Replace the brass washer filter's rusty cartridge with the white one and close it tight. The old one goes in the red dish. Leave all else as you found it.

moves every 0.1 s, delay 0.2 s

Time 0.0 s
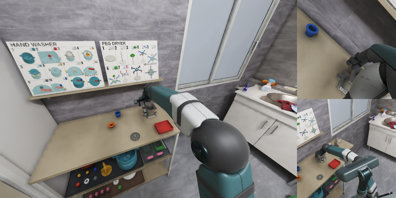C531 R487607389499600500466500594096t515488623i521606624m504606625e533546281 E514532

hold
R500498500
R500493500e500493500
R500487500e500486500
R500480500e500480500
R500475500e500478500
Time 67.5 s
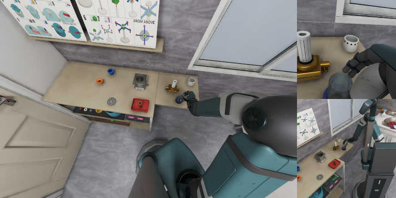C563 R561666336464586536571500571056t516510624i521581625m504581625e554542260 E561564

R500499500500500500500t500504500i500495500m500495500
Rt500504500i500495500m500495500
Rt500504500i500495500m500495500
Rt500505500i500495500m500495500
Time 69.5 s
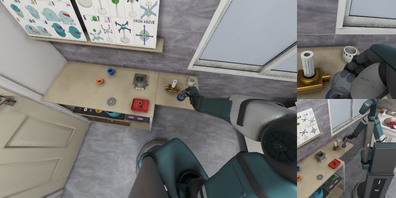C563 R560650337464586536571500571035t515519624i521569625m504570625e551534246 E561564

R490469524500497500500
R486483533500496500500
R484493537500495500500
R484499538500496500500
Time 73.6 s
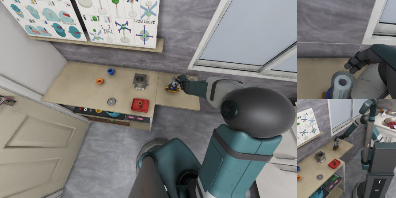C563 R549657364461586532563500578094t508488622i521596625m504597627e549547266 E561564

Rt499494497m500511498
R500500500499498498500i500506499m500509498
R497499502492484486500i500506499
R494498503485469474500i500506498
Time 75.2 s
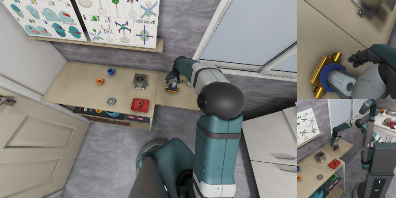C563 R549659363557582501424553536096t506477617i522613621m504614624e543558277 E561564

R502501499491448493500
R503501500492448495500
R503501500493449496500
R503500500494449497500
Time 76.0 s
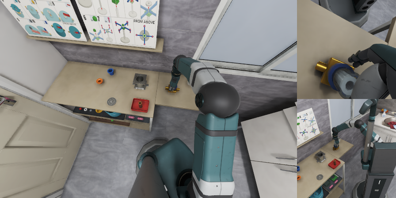C563 R549660365523579557470561427096t506477617i522613621m504614624e543560279 E561564

hold
hold
R502502508
R504504514500504500500
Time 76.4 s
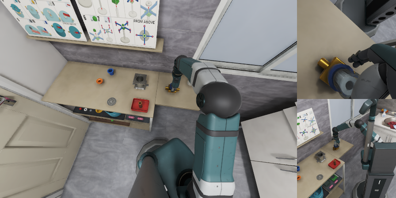C563 R549660365513580559483560422096t506477617i522613621m504614624e544560279 E561564

R505504511500524500500
R505501503501545500500
R505502498501556500500i500496502m501495502
R505502497501559500500i500494503m501492503
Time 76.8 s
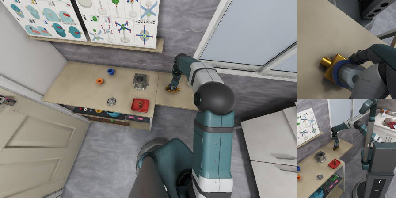C563 R551660368525580554467559427096t506477617i522616620m504618623e544564282 E561564

R504502496501561500500i500491504m500489504
R504501495501561500500i499490504m500487504
R503502495501561500500i498490504m499486504
R503502494501561500500i497491503m498486503
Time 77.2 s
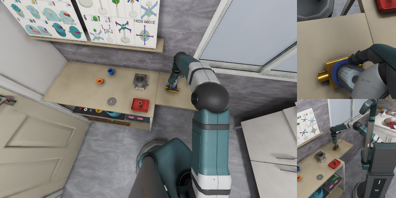C563 R553660365557580518424560474096t506477617i523613621m505616624e544567284 E561564

R503501494501561500500i497493502
R502501493500562500500i497495502m499488502
R500501493500562500500i499496502m501489502
R498501493500562500500i501496502m503491501
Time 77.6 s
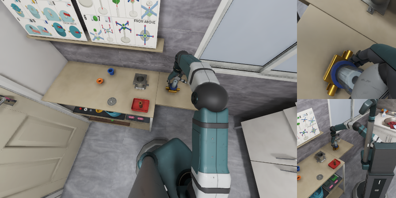C563 R552661361552580470431560541096t506477617i521612621m502613625e546570285 E561564

R496501494499561500500i503495502m504492501
R494501495499561500500i503495502m505493501
R494500497499561500500i502495502m504493502
R494500498499561500500i500496502m502493503
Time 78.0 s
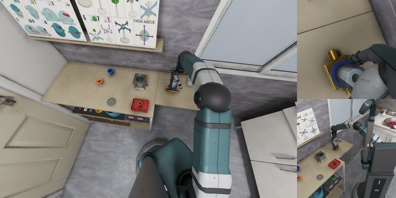C563 R549661359511580441486560579096t506477617i523613621m505614624e547569284 E561564

R494500500499560500500i497497501m498493504
R494500501499559500500i494498501m494492504
R494501502499559500500i492499500m492491504
R495501502499559500500i492501499m492490502
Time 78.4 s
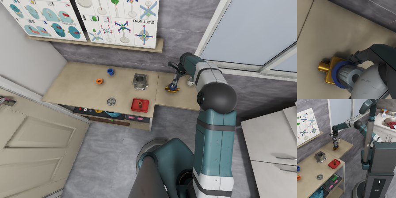C563 R544661361463580454550559563096t506477617i524611622m506616624e548566283 E561564

R496501503499559500500i495501499m496489501
R497501504499559500500i501499500m502491500
R498501505499559500500i508498501m509492500
R499500505499558500500i513498501m512491501
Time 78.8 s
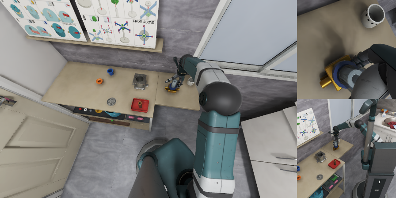C563 R543661364440580496580560506096t506477617i515615620m497615624e547563281 E561564

R500500505500558500500i513500500m512489502
R501501505500558500500i510503498m508487504
R503500505500559500500i502507496m500485506
R504500503500555500500i493506497m490487506
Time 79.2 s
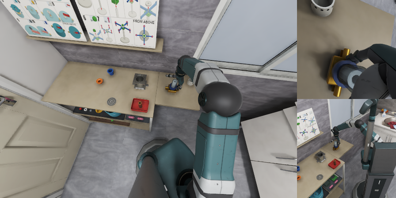C563 R545661368456580541559560446096t506477617i530612621m513617622e546562280 E561564

R503500495501536500500i491501500m487486506
R502499489501512500500i493499501m488483506
R502499491501482500500m489483503
R502499497501459500500m491491500
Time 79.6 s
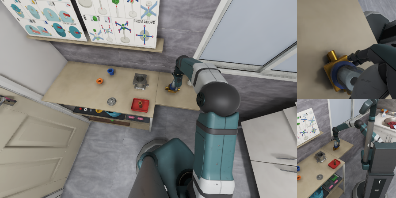C563 R548661367487580558517560422096t506477617i524614621m505612626e545562280 E561564

R502499501500447500500m497504496
R501499502500444500500m507513494
R500500501500443500500m511517494
R500500501500443500500m507509498
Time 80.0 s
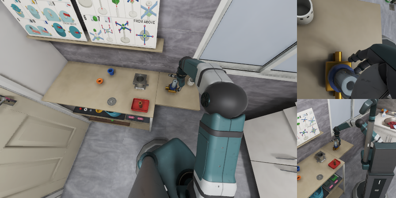C563 R548661365458580542556560443096t506477617i522614621m496605625e547560278 E561564

R499500502500443500500m503502501
R498500502500442500500m500498502
R498500501501442500500
R498500500500441500500
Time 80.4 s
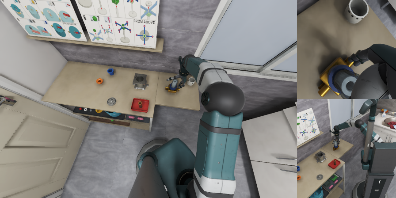C563 R547661364440580498580560502096t506477617i522614621m505617623e549563281 E561564

R498499500500440500500m500499501
R498499500500440500500
R498500500500440500500
R498500499500439500500
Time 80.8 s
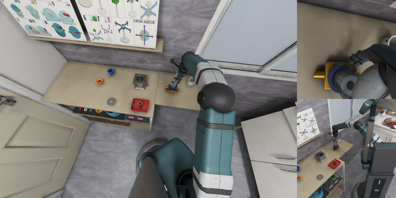C563 R547661363461580454552560561096t506477617i522614621m504615624e549568284 E561564

R498500499500439500500
R499499498500439500500
R499499498500438500500
R500500498500438500500
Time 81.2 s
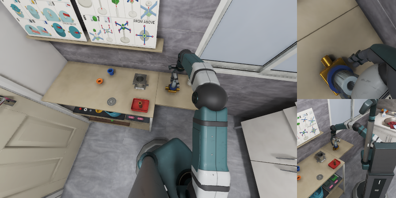C563 R548660362510580441487560579096t506477617i522614621m504615624e547573287 E561564

R500500498500438500500
R500500497500439500500
R500499497500439500500
R501499498500440500500
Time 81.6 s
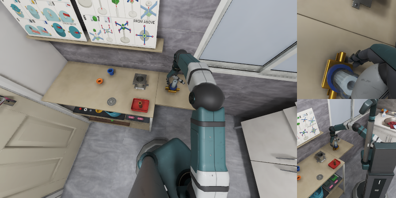C563 R549660363552580470431560540096t506477617i522614621m504615624e544572286 E561564

R502499499500440500500
R502499499500441500500
R502500499500441500500
R502500499500442500500
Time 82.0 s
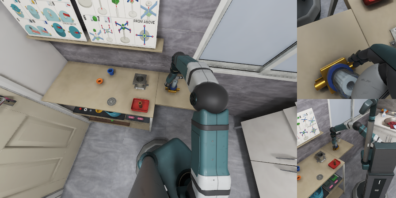C563 R550660364557580520424560474096t506477617i522614621m504615624e543567283 E561564

R502500500500442500500
R502500500499447500500
R501499500500466500500
R500500500500486500500
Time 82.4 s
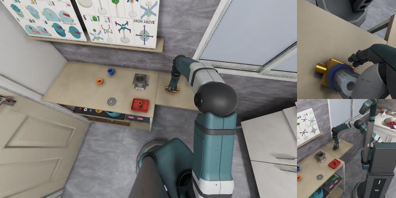C563 R549660365524580555468560427096t506477617i522614621m504615624e543561280 E561564

hold
hold
R502502508
R504504514500505500500
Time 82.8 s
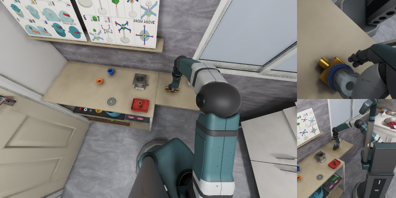C563 R549660365512580559484560422096t506477617i522614621m504615624e544560279 E561564

R506504511500524500500
R506502503500544500500i500499500
R505501498501556500500i499496502m499493502
R504502497501560500500i498493503m499489503
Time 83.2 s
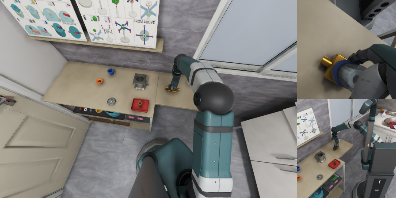C563 R551661369525580554467559427096t506477617i523616620m504619623e544564282 E561564

R504501496501561500500i497491504m499486504
R504501495501561500500i496489504m499484504
R503501495502561500500m500484504
R502501495502561500500i497489504m502484504
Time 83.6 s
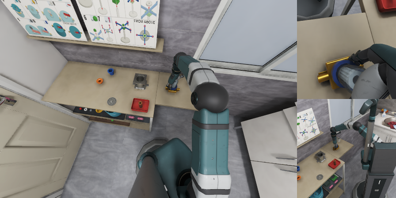C563 R553661365557580518424560474096t506477617i522614621m503616624e544568284 E561564

R503500494501562500500i499491503m503486503
R502500493500562500500i500491504m505488503
R500500493500562500500i501491503m505490502
R499500493500561500500i500491504m505491502
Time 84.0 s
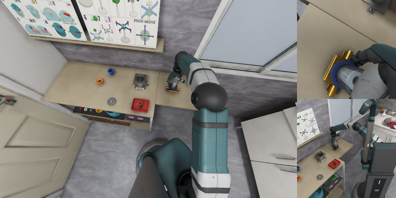C563 R552661361552580469431560541096t506477617i521612622m503613625e546570285 E561564

R498500494499562500500m503492501
R496500495499562500500i496491503m501492501
R494500496499561500500i493491503m498491501
R494500497499561500500i491493502m495492501
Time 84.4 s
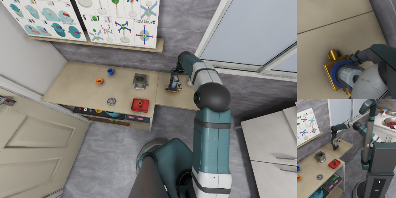C563 R549661359511580441486560579096t506477617i525612622m507615624e547570285 E561564

R495500499499560500500i490493502m495492502
R494500500499560500500i492493502m496493503
R494500502499560500500i497493502m501494503
R495500503499559500500i503495502m506495503
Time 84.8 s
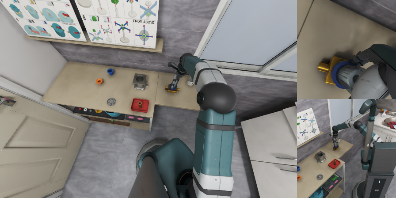C563 R545662360463580453549560563096t506477617i517612621m500613624e548567283 E561564

R496500503499559500500i509496502m511495502
R496500503499559500500i511497501m513495501
R497501503499558500500i508502499m510493501
R498501504499558500500i501508496m503490501
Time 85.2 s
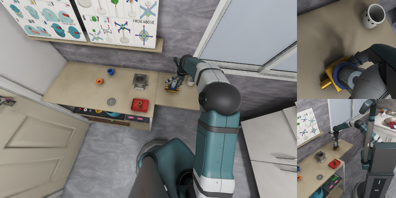C563 R543661364440580496580560506096t506477617i525611622m507617624e547564281 E561564

R500501504499559500500i491510495m492488502
R502501504500559500500i488510494m487485503
R503500504500559500500i487508494m488480504
R504499503500555500500i488504496m489480505
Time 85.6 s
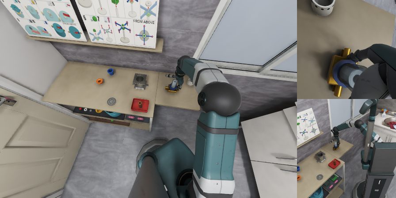C563 R545662368456580541559560446096t506477617i525616620m510618622e546562281 E561564

R504499496501536500500i500498501m492482505
R504498489501512500500i506496503m499485505
R504497490501482500500i508496503m509491504
R503498496500458500500m512503501
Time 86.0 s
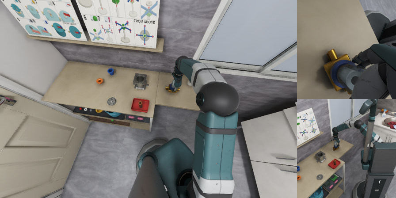C563 R548662367487580559517560422096t506477617i516616619m494607626e545562280 E561564

R502499501500446500500m512515496
R501500503500444500500m513517493
R500500502500443500500m505513494
R499500501500443500500m497502499
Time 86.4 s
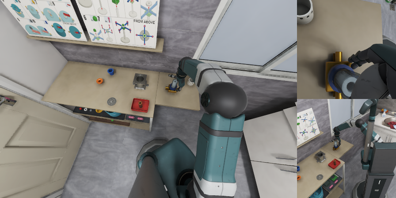C563 R548661365457580542557560444096t506477617i522613621m507613626e547560279 E561564

R499500501500442500500m493496502
R498500501500442500500m494495502
R498500501500442500500
R498500501500441500500m499498500
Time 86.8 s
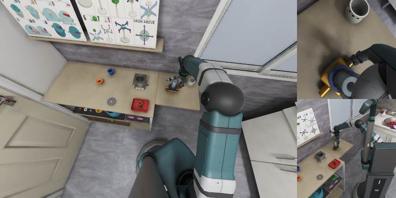C563 R547661364440580498580560502096t506477617i522613621m506618623e549563281 E561564

R498500500500441500500
R498500500501440500500
R498500499500439500500
R498500499500439500500
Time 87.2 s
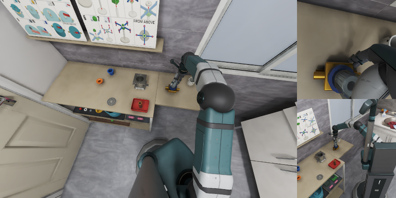C563 R547662363461580454552560561096t506477617i522613621m504615624e549569284 E561564

R499500499500439500500
R499500498500438500500
R499499498500438500500
R499499498500438500500
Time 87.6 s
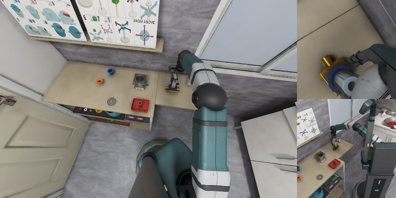C563 R548662362510580441487560579096t506477617i522613621m504615624e547573287 E561564

R500499498500439500500
R500500497500439500500
R501500498500439500500
R501500498500439500500
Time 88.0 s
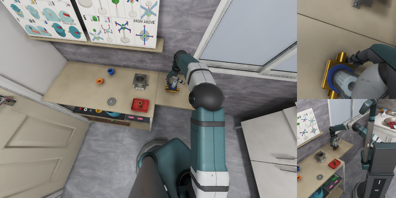C563 R549661363552580470431560541096t506477617i522613621m504615624e544573287 E561564

R502500499500440500500
R502499499500441500500
R502499499500442500500
R502500499500442500500
